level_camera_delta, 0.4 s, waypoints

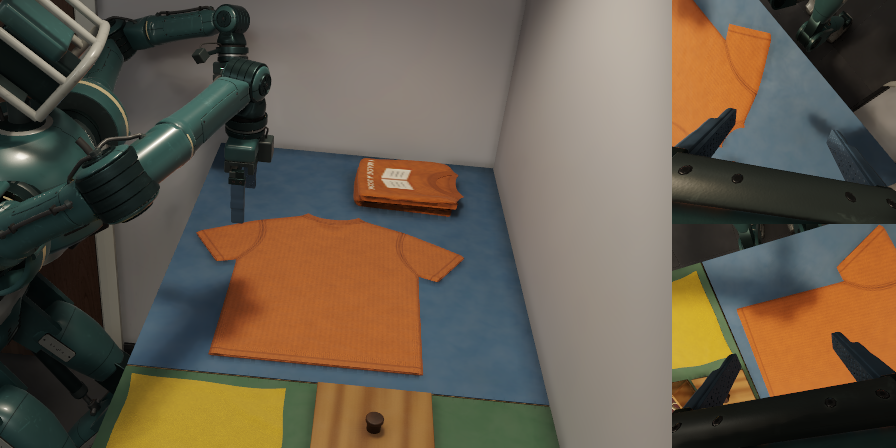R -104 667 1178, 0 100 0, 7 0 100, 110. L -169 722 1621, 6 94 -34, -50 33 80, 110. Base. Camera 1708, 4 51 86, 100 -8 0

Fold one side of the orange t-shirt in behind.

R500500500 L507552365489504514500 B500500500
